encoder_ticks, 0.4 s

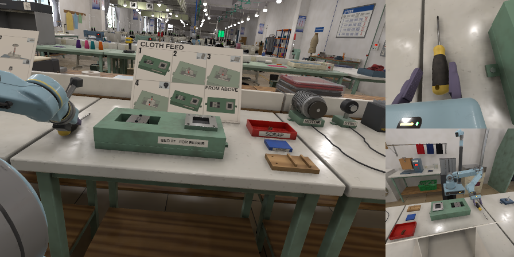R joints -74 75 -78 126 128 59 80, 593 166 35, 82 5 -57, 6 -100 0, 56. Torso joints 435. Base. Camera -56 -173 298, 93 -1 -36, 3 -100 8
1210,2903,1160,3481,3506,2714,2954,56,435,0,0,2048

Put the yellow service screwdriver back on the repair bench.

1175,2766,1088,3473,3368,2637,3006,56,436,0,0,2048
